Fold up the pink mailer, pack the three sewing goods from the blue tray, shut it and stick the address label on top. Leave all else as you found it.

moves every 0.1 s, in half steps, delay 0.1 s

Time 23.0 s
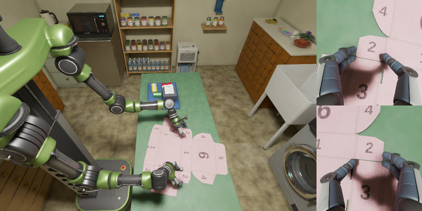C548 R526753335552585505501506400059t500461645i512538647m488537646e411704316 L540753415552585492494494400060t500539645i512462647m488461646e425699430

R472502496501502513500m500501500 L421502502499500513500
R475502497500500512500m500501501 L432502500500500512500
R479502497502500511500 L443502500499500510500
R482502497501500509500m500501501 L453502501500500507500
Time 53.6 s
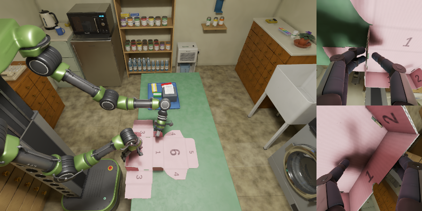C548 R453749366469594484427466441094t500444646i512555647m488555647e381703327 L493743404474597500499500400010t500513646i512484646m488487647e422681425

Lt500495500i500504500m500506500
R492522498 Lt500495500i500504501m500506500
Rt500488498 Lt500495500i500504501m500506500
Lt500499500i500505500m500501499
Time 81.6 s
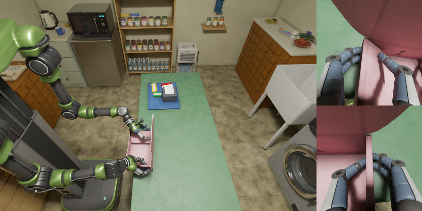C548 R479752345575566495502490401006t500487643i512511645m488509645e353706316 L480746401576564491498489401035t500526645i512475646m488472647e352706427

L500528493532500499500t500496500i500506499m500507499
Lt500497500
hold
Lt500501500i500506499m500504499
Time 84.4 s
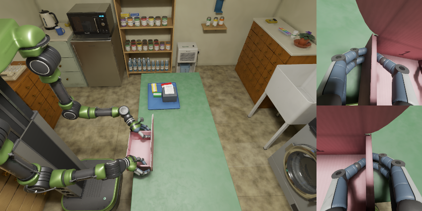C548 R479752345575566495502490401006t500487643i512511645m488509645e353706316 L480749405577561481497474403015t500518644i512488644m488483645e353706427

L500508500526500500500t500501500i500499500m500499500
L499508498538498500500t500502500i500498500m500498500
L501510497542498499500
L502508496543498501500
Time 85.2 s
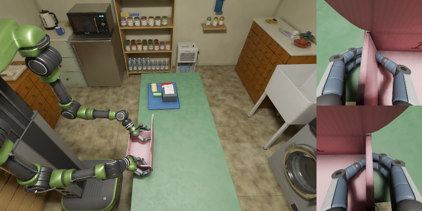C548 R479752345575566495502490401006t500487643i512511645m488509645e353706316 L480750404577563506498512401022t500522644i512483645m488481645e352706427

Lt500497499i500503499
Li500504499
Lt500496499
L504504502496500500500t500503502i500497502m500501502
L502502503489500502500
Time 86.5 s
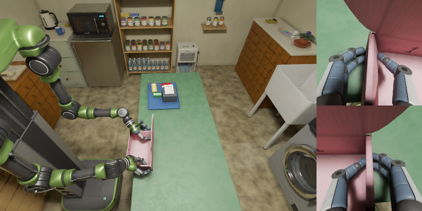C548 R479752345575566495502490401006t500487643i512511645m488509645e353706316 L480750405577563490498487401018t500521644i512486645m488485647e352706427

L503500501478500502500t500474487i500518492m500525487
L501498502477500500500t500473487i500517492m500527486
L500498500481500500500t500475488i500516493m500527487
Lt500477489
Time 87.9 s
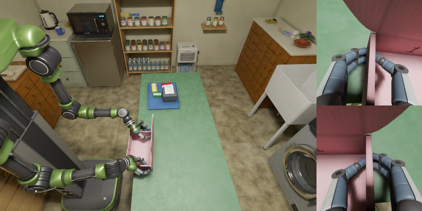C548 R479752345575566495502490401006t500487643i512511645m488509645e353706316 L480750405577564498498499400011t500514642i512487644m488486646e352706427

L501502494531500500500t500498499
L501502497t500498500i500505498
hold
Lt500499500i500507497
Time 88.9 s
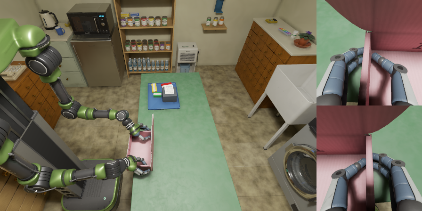C548 R479752345575566494502490401006t500487643i512511645m488509645e353706316 L480750405577564504498508400013t500515645i512483646m488487647e352706427

L501500502474500500500t500496500
L503500501474500500500t500495500
L503500501472500501500t500495500i500499501
L502498503472500501500t500495500
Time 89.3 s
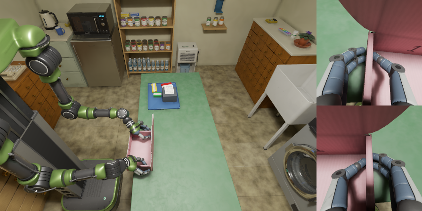C548 R479752345575566494502490401006t500487643i512511645m488509645e353706316 L480750405577564494498492400011t500511645i512482646m488485647e352706427

L502498503472500501500t500500499
L502500503474500500500t500490494i500509497m500511496
L502500503478500499500t500479488i500518493m500520492
Lt500471482i500523490m500526488
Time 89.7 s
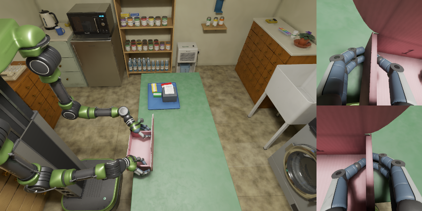C548 R479752345575566494501490401006t500487643i512511645m488509645e353706316 L480749405576562484498477403008t500509645i512485646m488484647e353706427

Lt500473483i500517492m500527487
hold
L502498499498500501500i500515493
hold
hold
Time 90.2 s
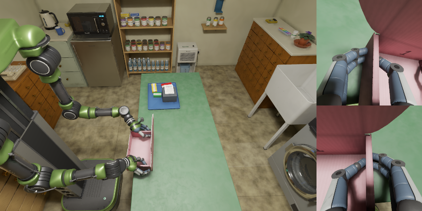C548 R479752345575566494502490401006t500487643i512511645m488509645e353706316 L480750405576562481498473404004t500508644i512489644m488485646e353706427

L502502499512500500500t500476485i500513494m500524489
L501504497525500498500t500481489i500509496m500520492
L501506497537500498500t500484492i500506498m500517494
L500508496539500499500t500487494i500505498m500514495
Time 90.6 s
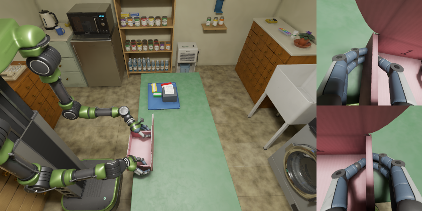C548 R479752345575566494502490401006t500487643i512511645m488509645e353706316 L480750405577563487498482402004t500508644i512488644m488485646e353706427

L501512497539500499500t500489495i500505498m500513495
L502520499536500501500t500490496m500512496
L501526502529500501500t500492497i500506498m500511496
L501530502518500503500m500509497
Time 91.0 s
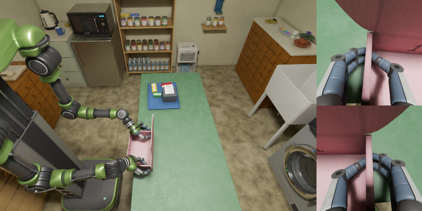C548 R479752345575566494501490401006t500487643i512511645m488509645e354706316 L480750404577563501498505400004t500508644i512486645m488487646e352706427

L502530503t500493497i500506498m500508497
Lt500492497i500504499m500507498
R501518502 L500522504501500502500
R501512502 L500514504
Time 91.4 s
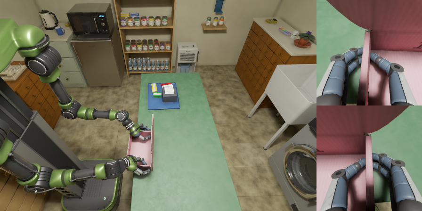C548 R479752345575566494501490401006t500487644i512510645m488509645e354706316 L480751404577564505498510401005t500508644i512485645m488487646e353706427

R501508502 L500508504
R502504503 L502504503t500492497m500506498
L501502502i500504499
hold
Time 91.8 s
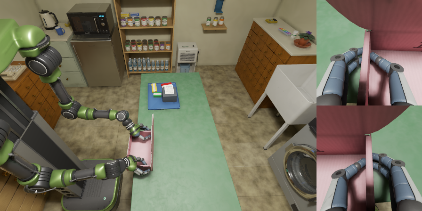C548 R479752345575566494501490401006t500487644i512510645m488509645e353706316 L480751405577564505498511401005t500508644i512485645m488487646e352706427

L499504503
hold
hold
B501503500
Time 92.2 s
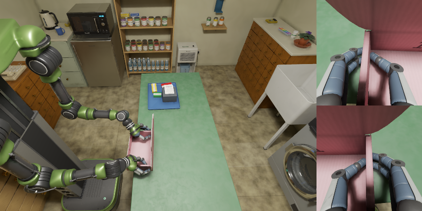C548 R479752345575565494501490401006t500487644i512511646m488509645e353706315 L480751405577564505498511401005t500508644i512485645m488487646e352706427

B504513501
B508527501
B512541502
B515550502
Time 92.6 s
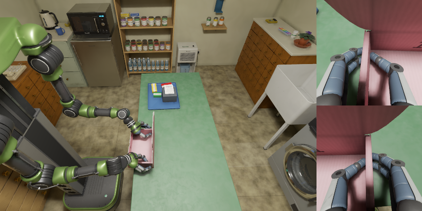C548 R482752355576565495502490400006t500487644i512510646m488509645e356706326 L483751414577564506498511401005t500508644i512485645m488487646e355706438

B517556503
B517558502
B516555502
B514548502
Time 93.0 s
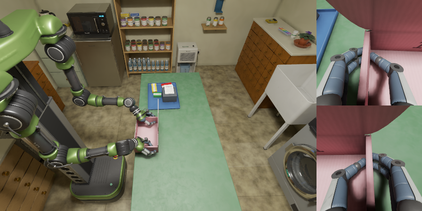C548 R490752382575565495502489401006t500487644i512510646m488509645e364706350 L490751441577564506499510401005t500508644i512485645m488487646e362706462

B512538503
B508526502
B504512501
hold
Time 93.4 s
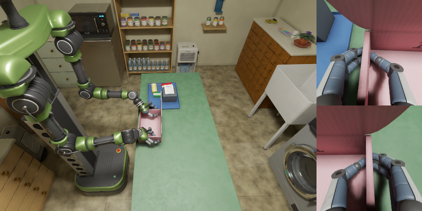C548 R494752395575565495503489401006t500487644i512510646m488509645e367706363 L494751455577564506500510401005t500508644i512485645m488487646e365706475

hold
Rt500506498
hold
hold
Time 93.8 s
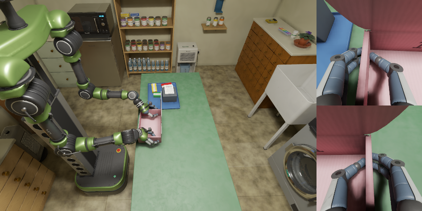C548 R493752394575565495503490401006t500486644i512510645m488508645e367706362 L493751454577563507500511401005t500507644i512484646m488486647e365706474

R499500503500500500500 L499500503
Ri500494498
Rt500505498i500495498 Lt500495498
R500496500t500502499i500498499m500499499 L498496501t500498499i500502499m500503499
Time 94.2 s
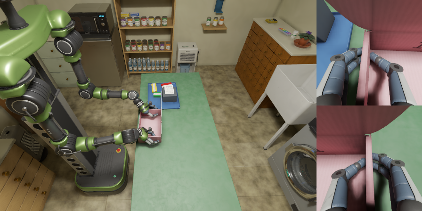C548 R493752394575566495503490401006t500486644i512510646m488508645e368706362 L493751454577564507500511401005t500508644i512484646m488486647e365706474

R500494500t500499500i500501500m500501500 L498490501t500501500i500499500m500499500
R500490500t500498500i500502500m500502500 L496486500t500502500i500498500m500498500
R497488499t500497500i500503500m500503500 L493482500t500503500i500497500m500497500
R497488499t500496500i500504500m500504500 L485476502t500504500i500496500m500496500
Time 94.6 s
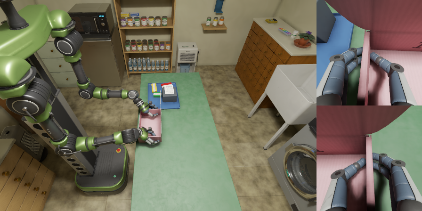C548 R494750394575566495503490401010t500484644i512512646m488510645e367706362 L493749454577564506500510401010t500510645i512482646m488485647e364706474

R497488499t500490501i500511501m500512501 L474466504t500515500i500489500m500490500
R497488499t500492501m500512501 L461446510t500522501i500481501m500483500
R497488499t500495501m500510501 L446430515500498500500t500526501i500477501m500478500
R494474499i500504500m500505501 L443426522496490500500i500484501m500484500
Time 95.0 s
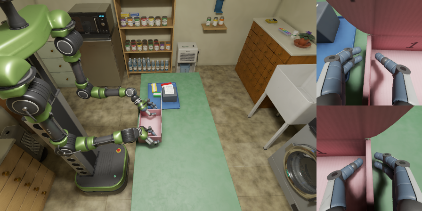C548 R493749394575565495503490401029t500476645i512522647m488521646e367706362 L488741455577564506500510401045t500530646i512466647m488470647e359706475

R493458500 L445434530490480499500i500493500
R490444499 L457450537486470500500t500504500i500500499
R487436499497498499500m500501500 L469466541481462500500i500501500
R485438495493496500500t500499500 L480480543479458501500t500501500i500501500
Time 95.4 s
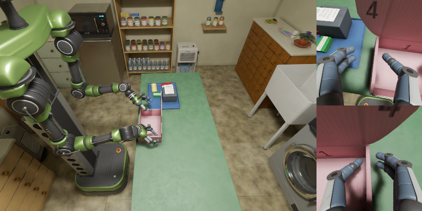C548 R492740394576565495503489401031t500475645i512524647m488523647e366706362 L480732461575565513515503401063t500540646i512460646m488461647e349704475

R481442493490492499500 L485488545478456502500
R479454489485488498500 L491492546478456502500
R477464486482484497500 L494492551479456504500
R476474484479482497500 L500494557480458506500
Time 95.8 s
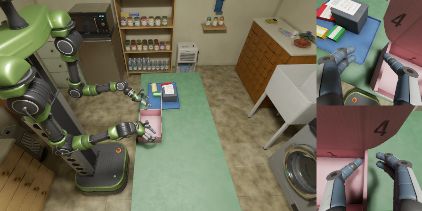C548 R489732392576564495509482402032t500475645i512524647m488524646e364706362 L478730469569568523539491409063t500541646i512460647m488461647e346703474

R475480483478482499500 L504496563479458508500
R477484482477482498500 L509498567480458513500
R477488482477480498500 L512498572481458514500
R478490483477480498500 L515498576482458516500
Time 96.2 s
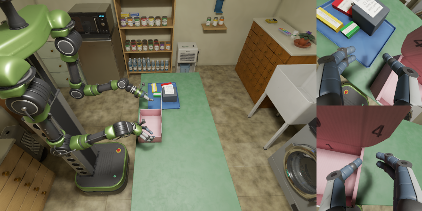C548 R485729389578563495520469407032t500475645i512524647m488524646e362706362 L479730481558576530561484423063t500541646i512460647m488461647e351704473

R477492482477480498500 L516498578480458517500
R477494482476482499500 L517498579480458517500
R477494482477482498500 L517498579479458516500
R478494483477482498500 L517500579480458517500
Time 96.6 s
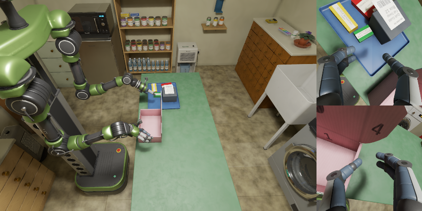C548 R482728386579561496529456415032t500475645i512524647m488524646e359706361 L482730494542585532580482442063t500541646i512460647m488461647e361706472

R477494482477482498500 L517500579480460517500
R475494483477480498500 L517502579480460517500
R475492483477480498500 L517504579482460516500
R475494483478482499500 L517514579482458516500
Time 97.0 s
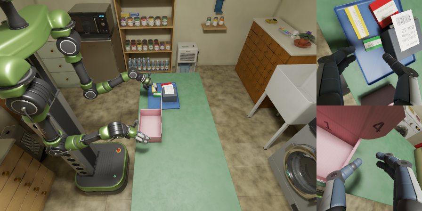C548 R478727383580559497538445426032t500475645i512524647m488524646e357705361 L484731508526592530593485465063t500541646i512460647m488461647e374706475

R477492482477482498500 L517524579480458517500
R477494482477482498500 L516536582480460517500
R477494482476480499500 L516546582480460517500
R478494483477482498500 L518552581481460514500
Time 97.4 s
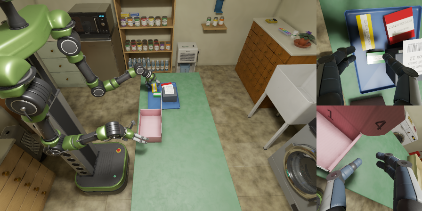C548 R474726380581558499546434440032t500475645i512524647m488524646e354705361 L487738523508597521600493493063t500541646i512460647m488461647e386705480

R478494483477482498500 L516554578481460514500
R483494487483486499500 L510540557486470511500
L504522533
R495498496
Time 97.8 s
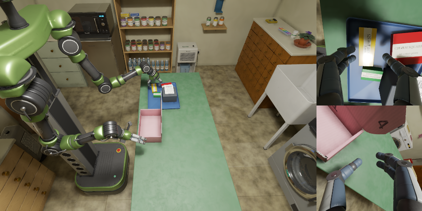C548 R472725378582557500549429450032t500475645i512524647m488524646e352704361 L489745532499599514600500509063t500541646i512460647m488461647e395702486

hold
hold
hold
hold
hold
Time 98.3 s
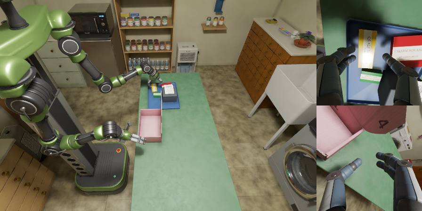C548 R471725378582557499550429450032t500475645i512524647m488524646e352704361 L489745533499599514600500509063t500541646i512460647m488461647e395702486

R496498498 L496498498
R495496496
L496496498
R496498498
hold
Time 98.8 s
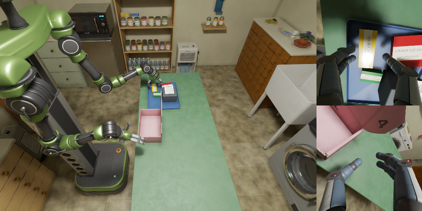C548 R471725378582557500550429450032t500475645i512524647m488524646e351704361 L489745532499599514600500509063t500541646i512460647m488461647e395702486

hold
L496508500
L492518503
L491530501
L496534500
